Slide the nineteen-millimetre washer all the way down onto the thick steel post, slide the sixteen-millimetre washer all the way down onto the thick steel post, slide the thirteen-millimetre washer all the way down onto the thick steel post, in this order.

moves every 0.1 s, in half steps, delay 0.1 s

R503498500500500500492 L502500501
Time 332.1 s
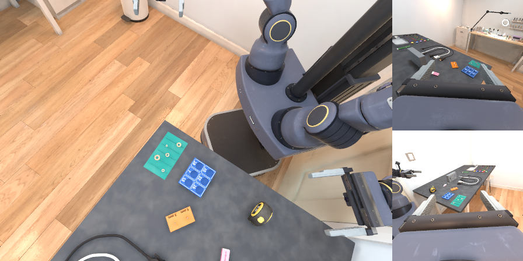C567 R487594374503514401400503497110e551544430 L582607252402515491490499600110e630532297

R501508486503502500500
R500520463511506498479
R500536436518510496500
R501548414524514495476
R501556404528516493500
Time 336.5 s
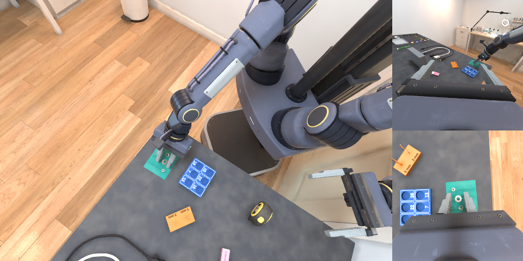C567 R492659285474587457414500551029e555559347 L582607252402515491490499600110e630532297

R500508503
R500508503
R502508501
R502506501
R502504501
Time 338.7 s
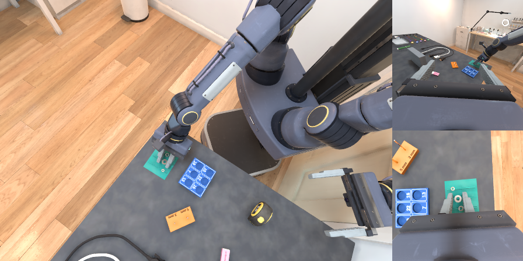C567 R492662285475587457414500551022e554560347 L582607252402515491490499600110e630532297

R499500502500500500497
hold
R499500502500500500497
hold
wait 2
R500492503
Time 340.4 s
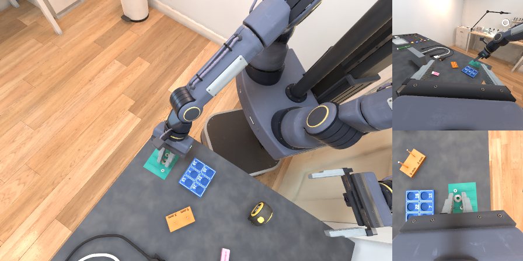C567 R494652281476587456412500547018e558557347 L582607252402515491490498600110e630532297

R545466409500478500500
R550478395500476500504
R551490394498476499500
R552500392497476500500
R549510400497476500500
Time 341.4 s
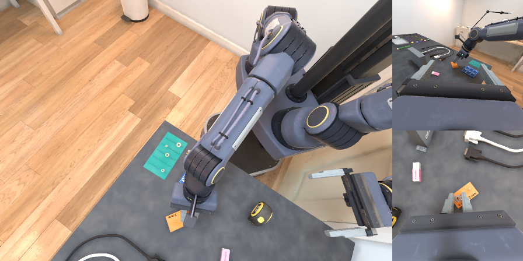C567 R512652242491587451402500518018e561576331 L582607252402515491490498600110e630532298

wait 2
R500502503
R500506503
R502508501
R502504501
R502502501
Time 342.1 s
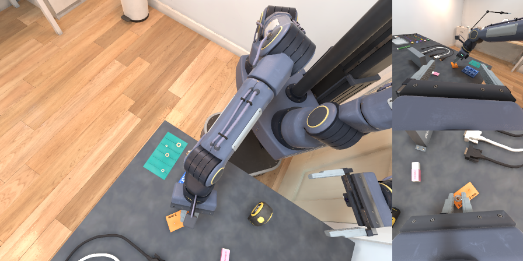C567 R512653242491586451402500518018e561577331 L582607252402515491490499600110e630532297

R500502503
R500504503
R500504503
R502506501
R502508501
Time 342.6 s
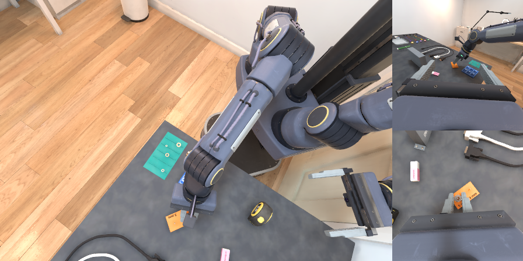C567 R512654242491586451402500518018e560578331 L582607252402515491490498600110e630532297

R502510501
R500510503
R500510503
R502510501
R502510501
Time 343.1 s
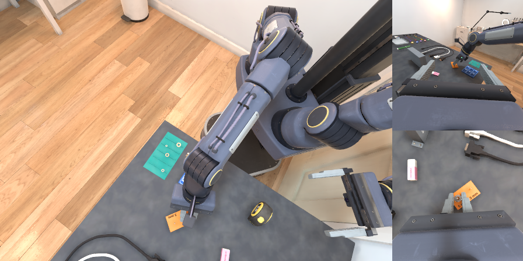C567 R512657242491586451402500518018e560579330 L582607252402515491490499600110e630532297

R502510501
R500510503
R500510503
R500508503
R502506501
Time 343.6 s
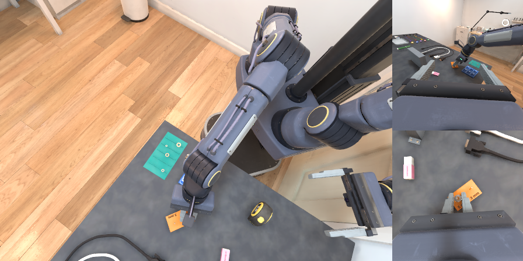C567 R511661242491587451402500518018e560580330 L582607252402515491490499600110e630532297

R502504501
R503506502
R503508502
R503510502
R502498501500500500500
hold
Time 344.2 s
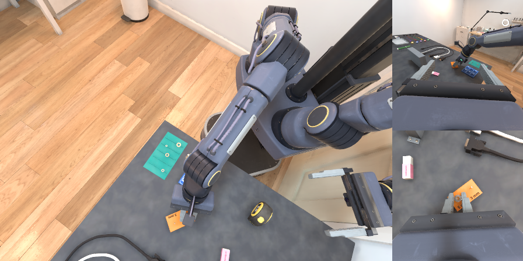C567 R511661242491586450402500519018e560580330 L582607252402515491490499600110e630532297

hold
hold
hold
hold
R502498504502500501500
hold
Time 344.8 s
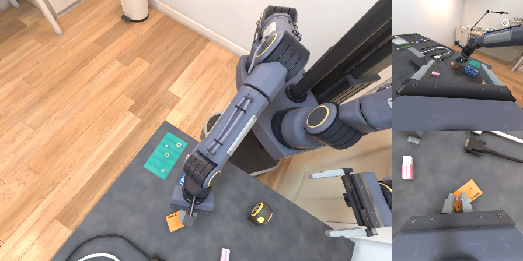C567 R512661242491586450402500519018e560580330 L582607252402515491490499600110e630532297

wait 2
R500498503500500500510
R500498503500500500508
hold
R502498501
R502490501
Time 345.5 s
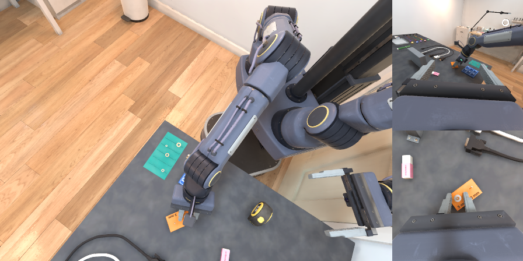C567 R512661242490587451402500519028e560580330 L582607252402515491490499600110e630532297

R502478501
R502460501
R500446503
R497446520500502500500
R493456554500508500500
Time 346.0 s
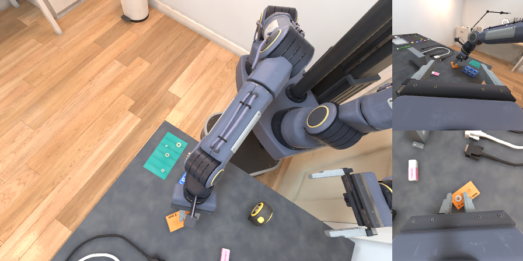C567 R512653242490587451402500519026e561575332 L582607252402515491490498600110e630532297

R490472587500514500500
R488480608500516500500
R486490617500518500500
R483498617500518500500
R485508618501518498500
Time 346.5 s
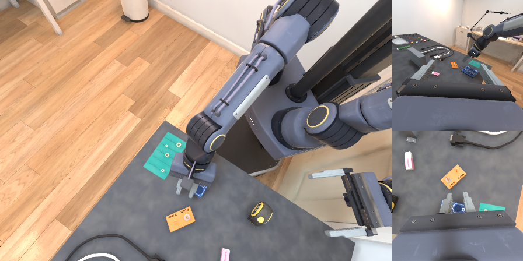C567 R509647263485586452404500530026e564559342 L582607252402515491491499600110e630532297

R484516620501520498500
R485526615500520500500
R487538609500518500500
R488544593503516500500
R493542564503512500500
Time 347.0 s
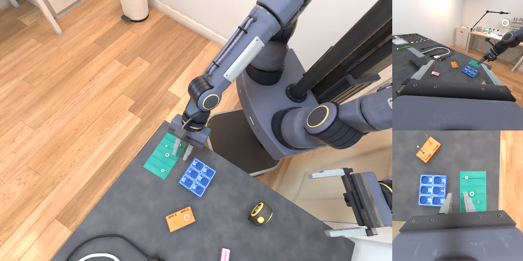C567 R504654295477586455411500546026e558548359 L582607252402515491491499600110e630532297

R497532535500508500500
hold
hold
hold
hold
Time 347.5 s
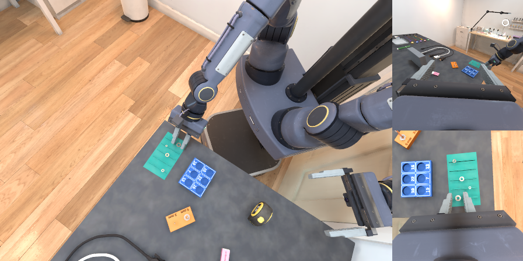C567 R504659301475586456414500551026e555548361 L582607252402515491490498600110e630532297

R499506502500500500497
R498514499
R498514499
R500508500
hold
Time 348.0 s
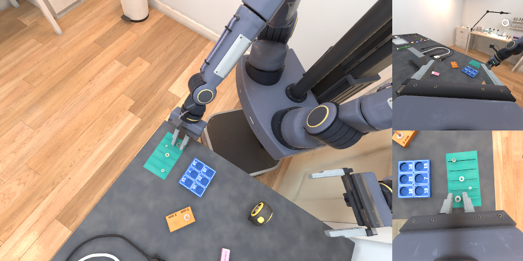C567 R503662300475587457414500551023e553550360 L582607252402515491490498600110e630532297

R502502504
R502502504500500500497
hold
R502502501500500500497
hold
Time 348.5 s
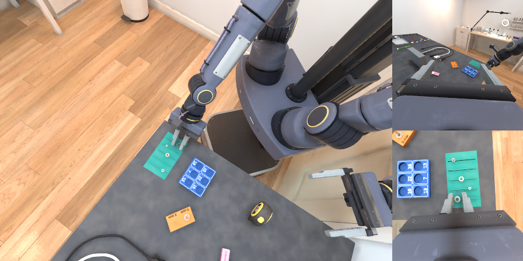C567 R503662300475586457414500551018e553550360 L582607252402515491490499600110e630532297

R502502501501500498497
hold
R500502503500500500497
hold
R500502503500500500497
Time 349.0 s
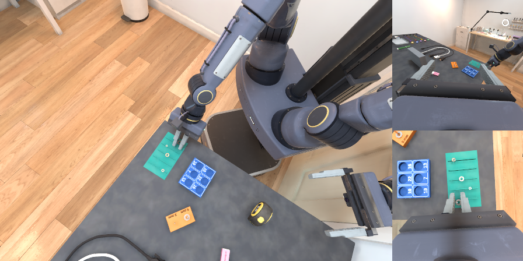C567 R503662300475586457414500551013e553550360 L582607252402515491490498600110e630532297

hold
R502502501500500500497
hold
R502502501500500500497
hold
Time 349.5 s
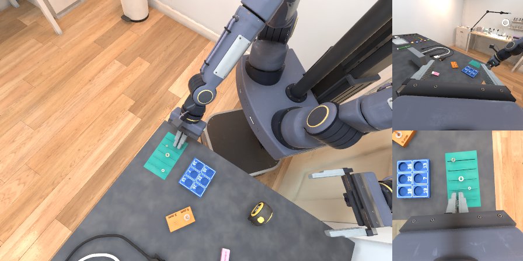C567 R503662300475586457414500551000e553550360 L582607252402515491490499600110e630532297

R500500503
R500492503
R500480503
R502468501
R502464501
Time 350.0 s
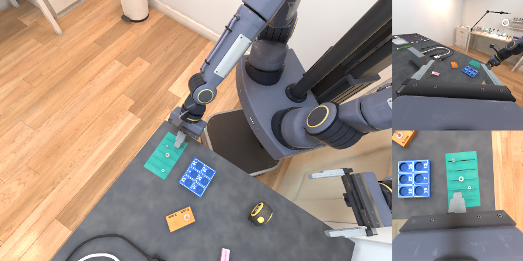C567 R503659301475587457414500551000e556548360 L582607252402515491490498600110e630532297

R502474501
hold
hold
hold
hold
R503502510496500502522
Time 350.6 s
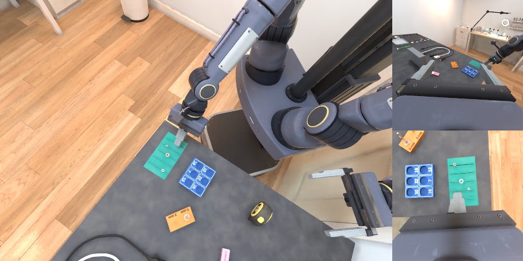C567 R503655301475587457414500551000e558547360 L582607252402515491490499600110e630532297

R504506518492500504526
R504514518491500506500
R502518511491500506500
R501514506
hold
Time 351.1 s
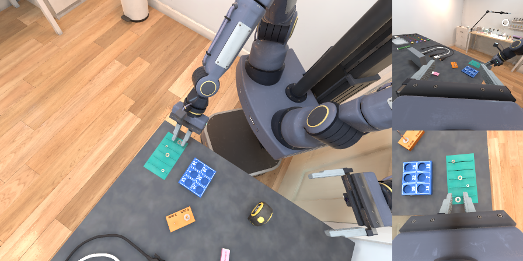C567 R504659303471583452414500551026e548547369 L582607252402515491491499600110e630532297

hold
hold
R502498501500500500497
R502502501
R503504500
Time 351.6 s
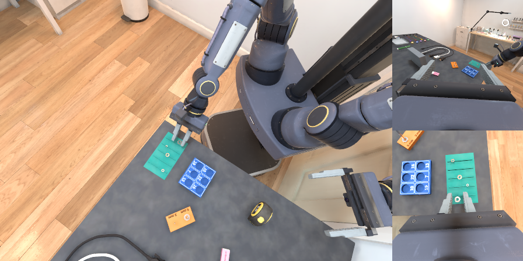C567 R504659303471583452414500551026e548547369 L582607252402515491490499600110e630532297

R503508500500502500500
R502508501500502500497
R503506502
R500504503
R500504503
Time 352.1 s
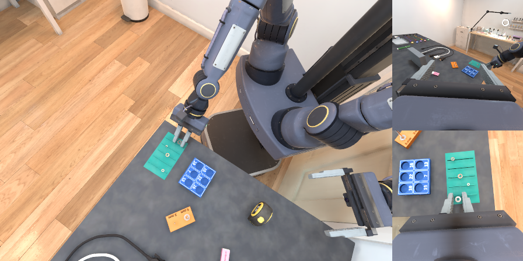C567 R504661303471583452414500551020e546548369 L582607252402515491490499600110e630532297

R500504503
R502504501
R502504501
R502504501
R500504503
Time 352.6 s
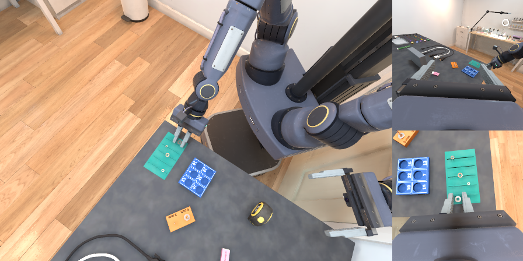C567 R504662303471583452414500551020e545549369 L582607252402515491490499600110e630532297

R500504503
R502498501
hold
hold
hold
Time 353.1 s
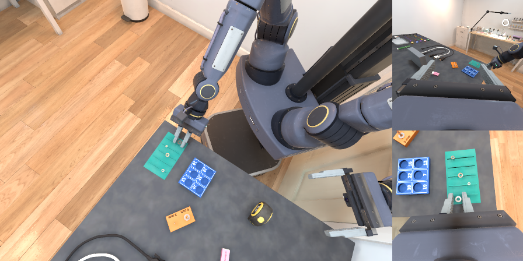C567 R504662303471583452414500551020e545549369 L582607252402515491490498600110e630532297

hold
hold
R500500503
R500500503500500500497
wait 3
R500502503500500500497
